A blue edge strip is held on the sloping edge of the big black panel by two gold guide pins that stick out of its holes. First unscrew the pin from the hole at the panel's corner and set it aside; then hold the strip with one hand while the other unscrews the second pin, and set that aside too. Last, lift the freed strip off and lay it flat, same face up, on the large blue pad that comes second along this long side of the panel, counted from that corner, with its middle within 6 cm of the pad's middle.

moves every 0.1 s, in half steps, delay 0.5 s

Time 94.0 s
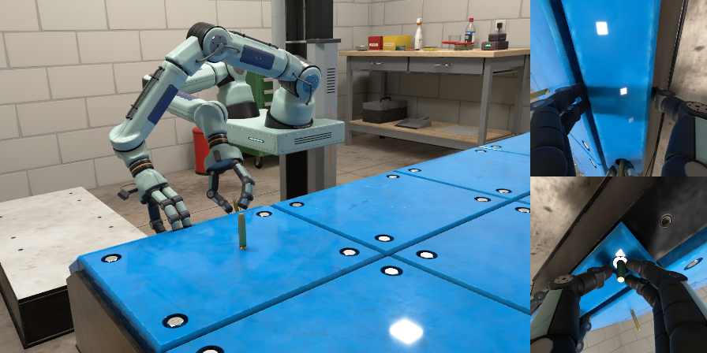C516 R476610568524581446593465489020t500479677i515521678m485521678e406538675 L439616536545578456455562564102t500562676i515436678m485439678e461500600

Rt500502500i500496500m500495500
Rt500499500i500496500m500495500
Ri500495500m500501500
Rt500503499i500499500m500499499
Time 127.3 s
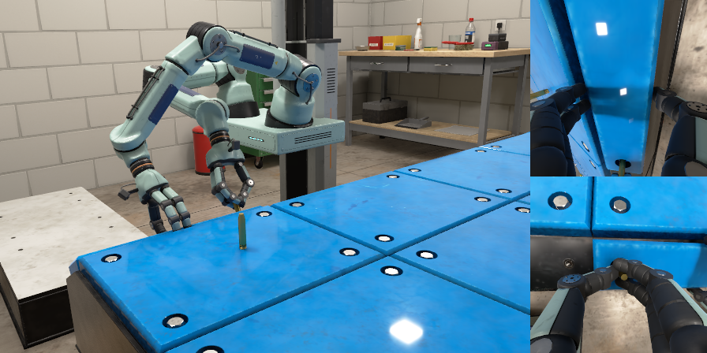C516 R478608570525581447423484438000t500491675i515500674m485504674e407532674 L439617536544578456455562564103t500564676i515437678m485439678e461500600

R493496493479434546500e500496500
R494494491479432546500e500496500
R496494492477432545500t500526485i500488494m500488494e501496498 L502500494
R500494493476432547500e502498497 L504498493
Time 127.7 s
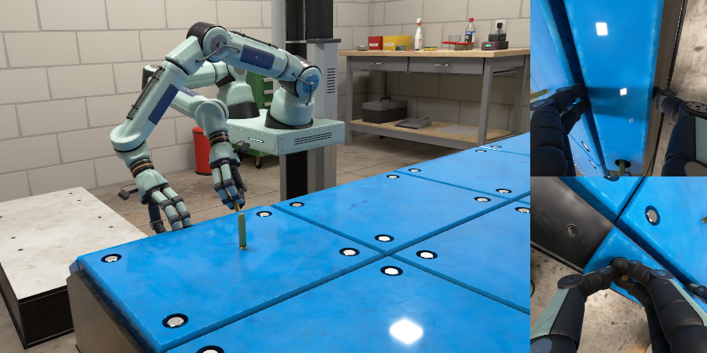C516 R477609570525581447471454416000t500491675i515499673m485504674e406531675 L439617536544578456455562564103t500564676i515437678m485439678e461500600

R502494494478434543500t500524487i500490495m500489495
R501494496482442538500t500513493i500499499m500497498
R502496497485458529500t500497499i500513503m500509502
R504496498492478516500t500489502i500519505m500514504
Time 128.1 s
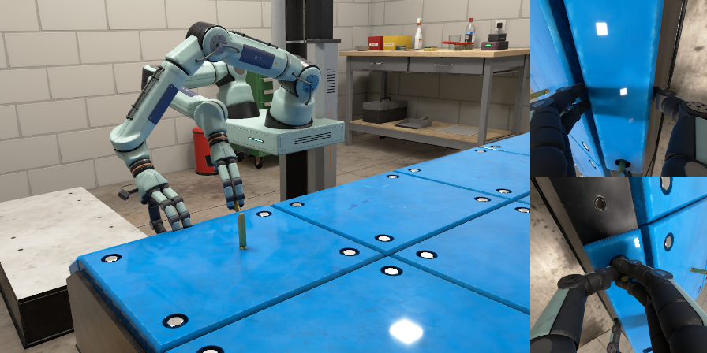C516 R476609570525581447530442425000t500491675i515499673m485504674e406531675 L438617536544578456455562564103t500564676i515437678m485439678e461500600

Rt500488503i500521506m500515504
Ri500523507m500516504
Rt500497501i500524507m500516504
Ri500525507m500515504
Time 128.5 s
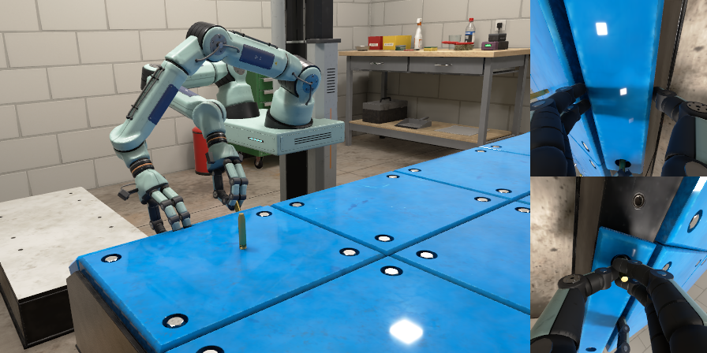C516 R475609569524581447571448453000t500491674i515500673m485505675e406530675 L439617536544578456455562564103t500564676i515437678m485439678e461500600

Ri500524506m500513503
R500500500i500504501m500501500 L502500494
Ri500492498m500495499 Lm500504500
Ri500489498m500493499 L504500493
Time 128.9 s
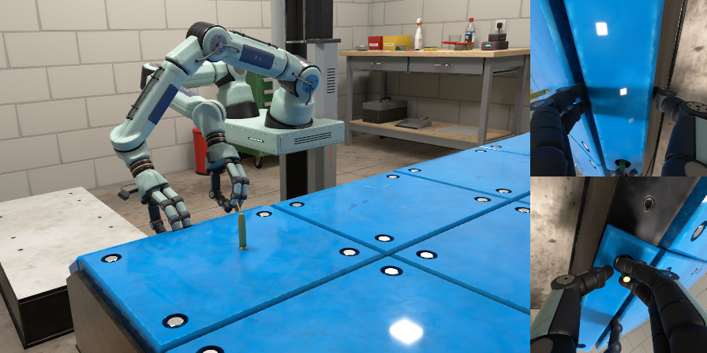C516 R475609570524581447574449455010t500480677i515509675m485515677e406530675 L439617536544578456455562564103t500564676i515437678m485439678e461500600

R500502500502506497500i500492498m500495499
R500500500507522486500m500497499e497510501 Lm500505500
R502500501511538473500 L503498495
R502500501515554464500 L504498493
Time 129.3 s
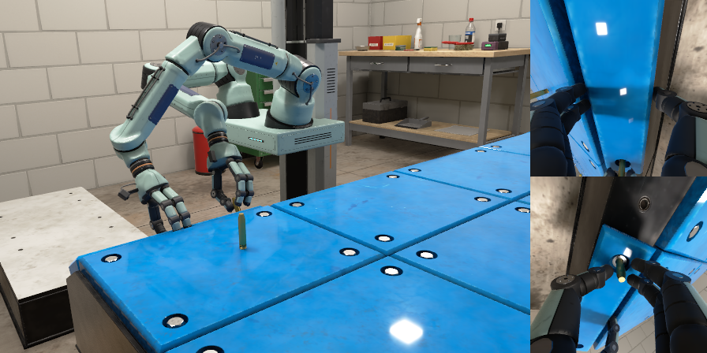C516 R476608569524581446574449456023t500480677i515527680m485524679e406529674 L439617536544578456454562564103t500564676i515437678m485439678e461500600

R502500501518562459500
R502500501520564456500
R502500501520566456500e498504499 L503500495
R503500499520566456500
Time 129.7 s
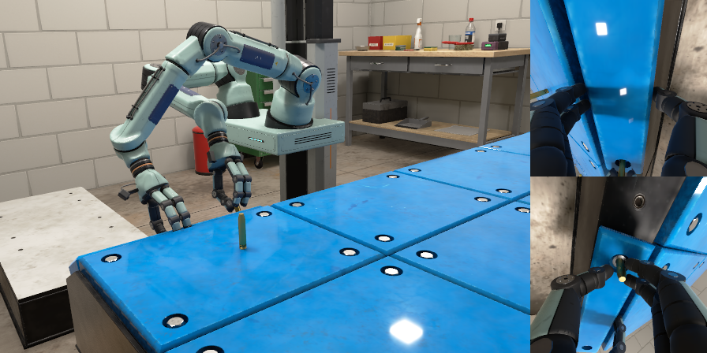C516 R476609569524581446560444443017t500480677i515519678m485519678e406531675 L439617536544578456454562564103t500564676i515437678m485439678e462500600

R504500501520566456500e500504500
R503498499520568456500
R503498499520568456500e500506500 Le502500497
R501498498518568455500
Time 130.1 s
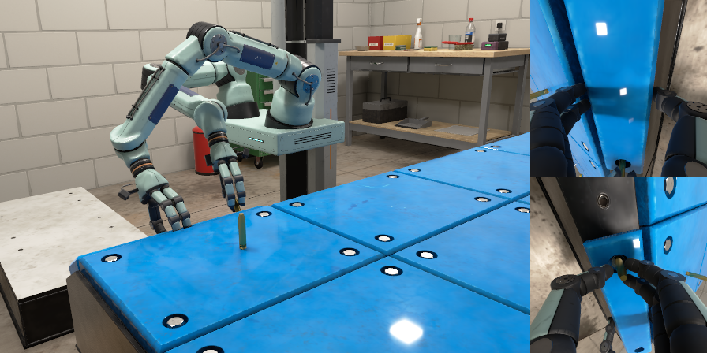C516 R476608570524581446508443418017t500480677i515519678m485519678e406531675 L439617536544578456454562564103t500564676i515437678m485439678e461500600

R500500500518568455500
R503498499520568456500e499508502
R503498499520566456500
R501500498516556462500
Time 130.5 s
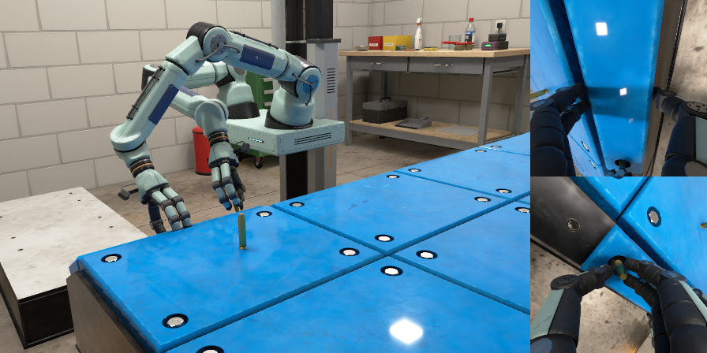C516 R477608570524581447450463422017t500480677i515519678m485519678e406531675 L439617536544578456454562564103t500564676i515437678m485439677e462500600

R499498497512542472500t500503500i500498500m500498500
R500500500507522486500t500506500i500495500m500495500
Ri500495500
Rt500506500i500495500m500495500
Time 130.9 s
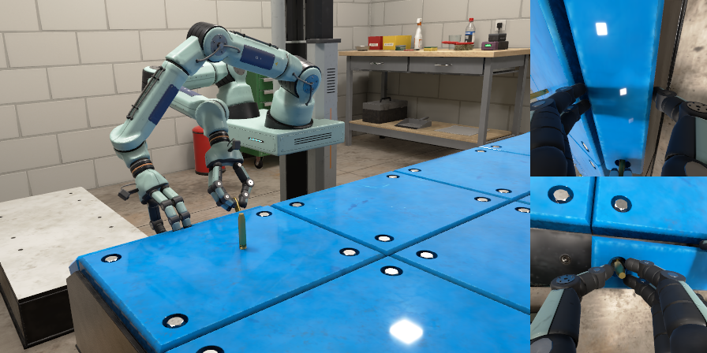C516 R477608569524581446411497455017t500480677i515519678m485519678e406533675 L439617536544578456454562564103t500564676i515437678m485439677e462500600

R500500500500500500500t500500499i500495500m500495500
Ri500495500m500495500
Ri500500499m500495500
Rt500503499i500499499m500500499
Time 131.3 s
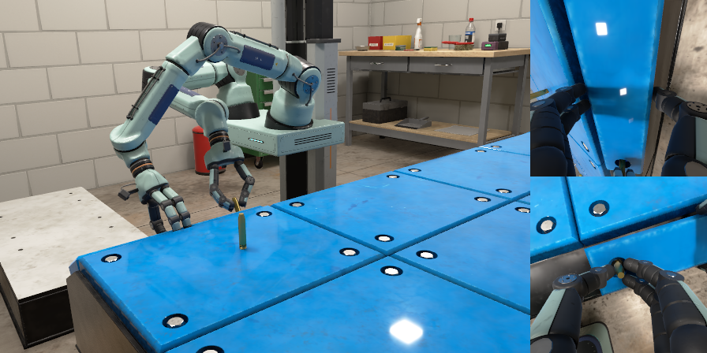C516 R477608569524581446404511473009t500484677i515516678m485515678e406532674 L439617536544578456454562564103t500564676i515437678m485439677e462500600

Rt500506499i500497499m500499499
hold
R500500500498496503500i500496499
R497500501494482513500
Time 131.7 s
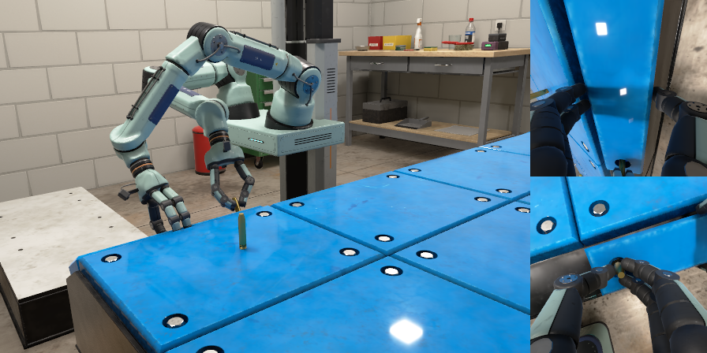C516 R477608569524581446404511473006t500483677i515512679m485510678e406532675 L439617536544578456454562564103t500564676i515437678m485439677e462500600

R497500501489464524500e499502502 Le499500497
R497502501485448536500t500504498m500499500
R497502501481438543500t500505497i500495498m500498499
R499502502480432544500t500506497m500497499e497498501
R497500501482432545500t500507498i500494498
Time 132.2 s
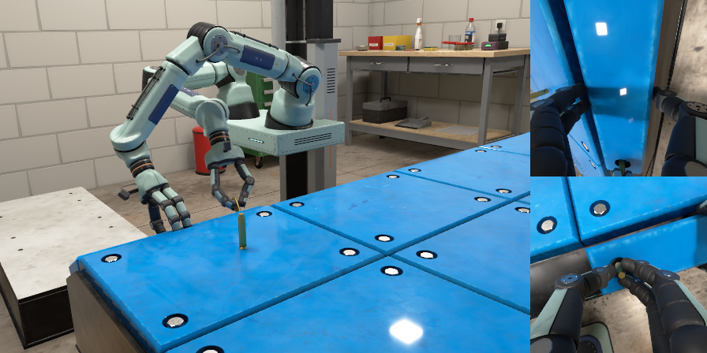C516 R477608569524581446405509470003t500485677i515512678m485509677e406532675 L439617536544578456454562564103t500564676i515437678m485439677e462500600

R497500501482432545500t500507498m500497499e498500499
R497500501479432546500t500507497
R497500501479432546500
R497500501480432547500t500507497i500493497m500497499e498496499
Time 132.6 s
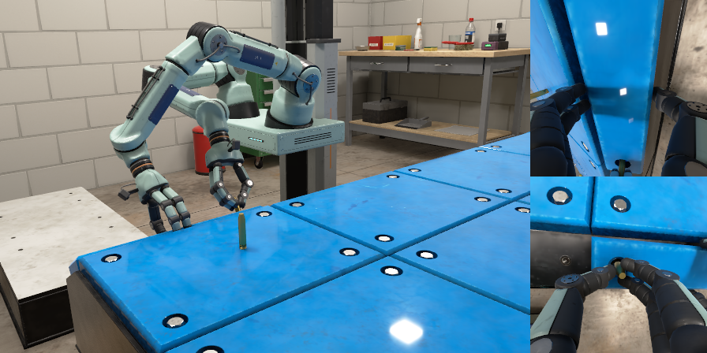C516 R477608570524581446426480436002t500486676i515512678m485509677e406531675 L439617536544578456454562564103t500564676i515437678m485439677e462500600

R497500501482432545500
R497500501480432544500
R497500501480434544500e497502501
R498500499481436543500
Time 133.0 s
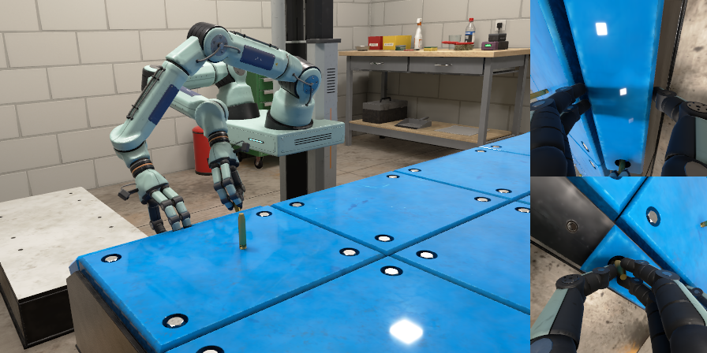C516 R477608570524581446477451416000t500487676i515512678m485508677e406531675 L439617536544578456454562564103t500564676i515437678m485439677e462500600

R498500499484444538500t500503498i500496498m500500499
R500500500487456530500t500497500i500502500m500506501
R500500500493476517500t500493501i500506500m500510501
Rt500492501i500506500m500511501
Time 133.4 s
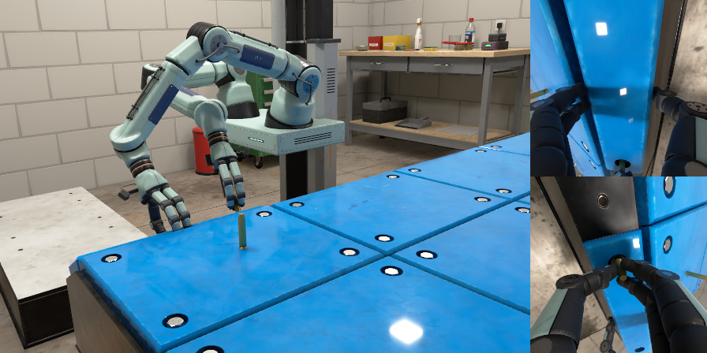C516 R476608570524581446536441428000t500488676i515512678m485507677e406530675 L439617536544578456454562564103t500564676i515437678m485439677e462500600

Ri500506500m500511501
Rt500498500
Ri500501500m500501500
hold
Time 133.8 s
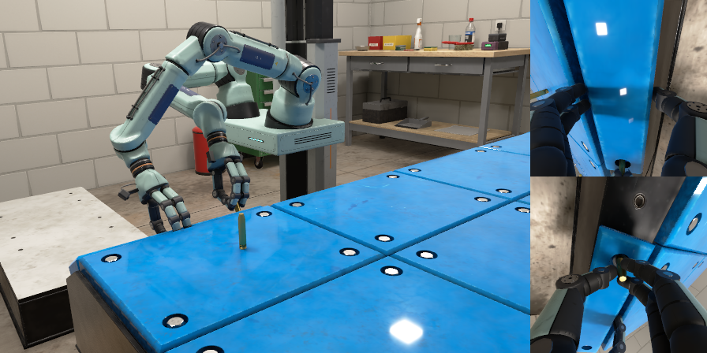C516 R476608569524581446573448455003t500486676i515513678m485509677e406530675 L439617536544578456454562564103t500564676i515437678m485439677e462500600

Rm500498500
hold
hold
hold
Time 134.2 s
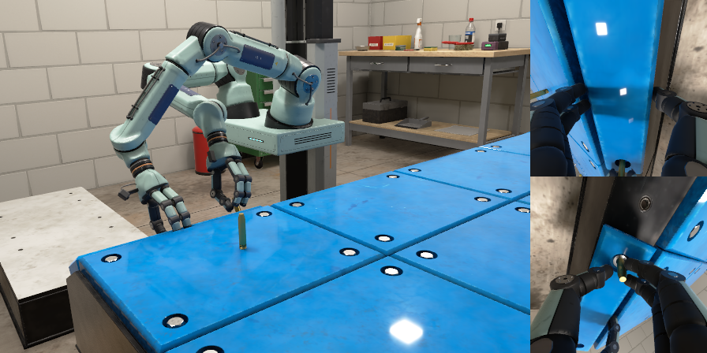C516 R476608569524581446574449456017t500480677i515519678m485519678e406529675 L439617536544578456454562564103t500564676i515437678m485439677e462500600

R502500501
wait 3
R502500501506518487500e497510501
R502500501512538475500
R502500501515554464500
R501500498518564459500
R502500501520566456500e498504499
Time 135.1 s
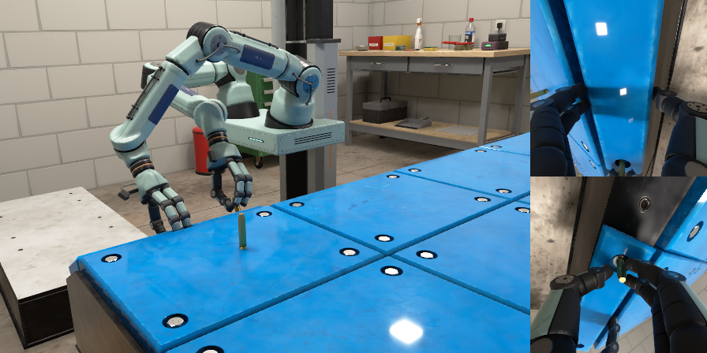C516 R476608570524581446574449456017t500480677i515519678m485519678e406529675 L439617536544578456454562564103t500564676i515437678m485439677e462500600

R502500501520566456500
R502500501520568456500e497504501
R503498499518568455500
R503500499518566455500
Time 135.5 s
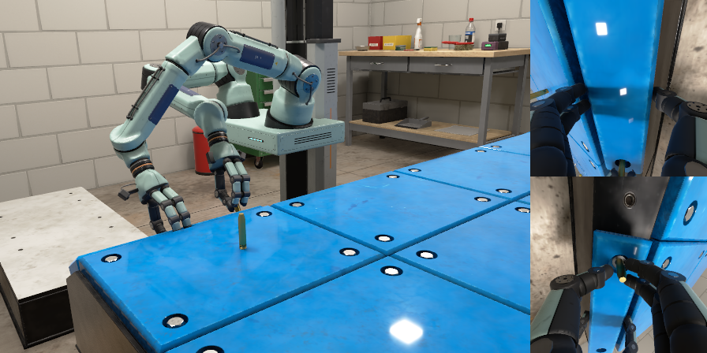C516 R476608570524581446545441432017t500480677i515519678m485519678e406530675 L439617536544578456454562564103t500564676i515437678m485439677e462500600

R501498498520566456500e499508502
R503498499520568456500
R503500499520568456500
R503500499520566456500e499506502
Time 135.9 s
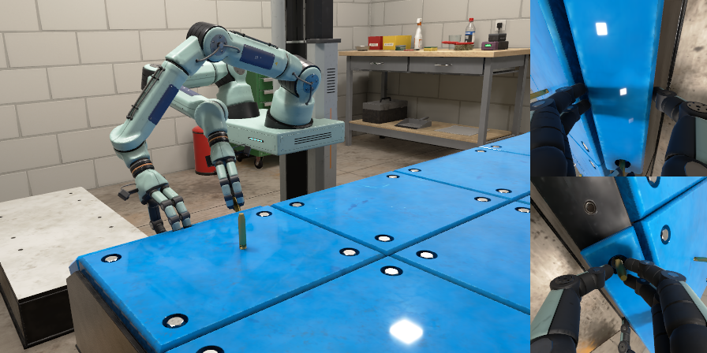C516 R477608570524581446486448416017t500480677i515519678m485519678e406531675 L439617536544578456454562564103t500564676i515437678m485439677e462500600

R501498498518566455500
R501498498518568455500
R499498497520568456500e500500500
R499500497520566456500
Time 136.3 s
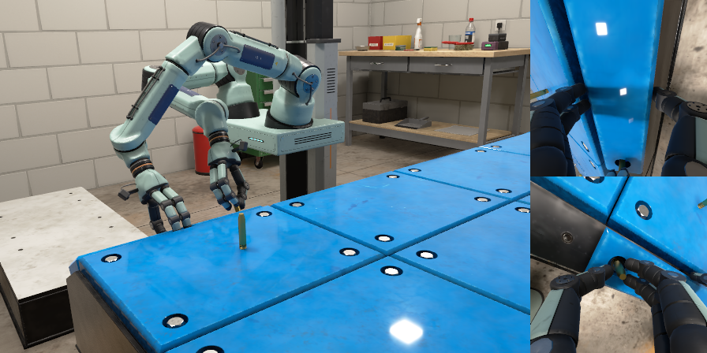C516 R477608570524581446433474431017t500480677i515519678m485519678e407531674 L439617536544578456454562564103t500564676i515437678m485439677e462500600

R498498499520566456500e499506502
R501496498520568456500
R501500498520568456500e499508502
R501502498520566456500
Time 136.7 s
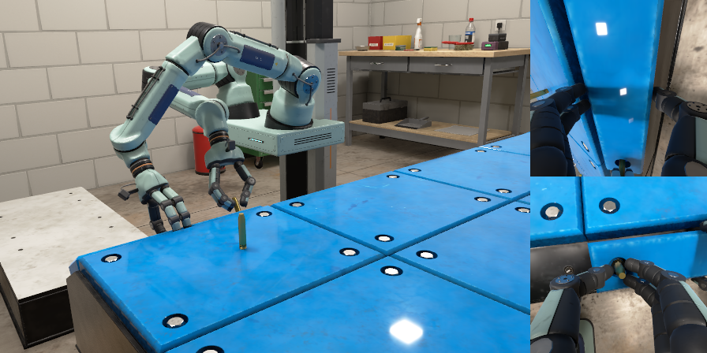C516 R477608569524581446405510471017t500480677i515519678m485519678e407532674 L439617536544578456454562564103t500564676i515437678m485439677e462500600

R497498498520566456500
R497496498518568455500e499500502
R498500499520568456500
R498502499520568456500e499510502
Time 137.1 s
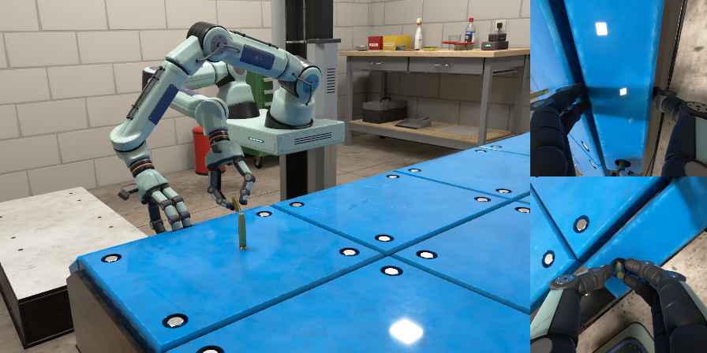C516 R477607569524581446412541523017t500480677i515519678m485519678e407533674 L439617536544578456454562564103t500564676i515437678m485439677e462500600

R500504500520566456500
R497500501519566457500
R497496501519568457500e500500500 Lt500488501
R497500501520568456500
